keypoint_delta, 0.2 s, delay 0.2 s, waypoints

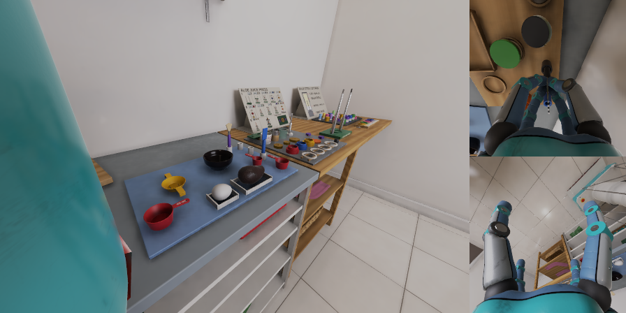R 505 -59 -174, 0 100 0, -64 0 77, 126, tips 0 -73 123, 72 0 123, 0 72 123, -72 0 123. L -657 172 433, -4 100 0, -99 -4 -10, 2, tips 0 7 124, 9 0 123, 0 -8 123, -8 0 123. Base. Head 50 25. Camera 291, 0 42 91, 100 0 0

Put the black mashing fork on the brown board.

R499499500502500501501501500t500500500m500500500r500500500 L500500500481500498518501502t500512500i512500500m500488500r489500500 B500500500
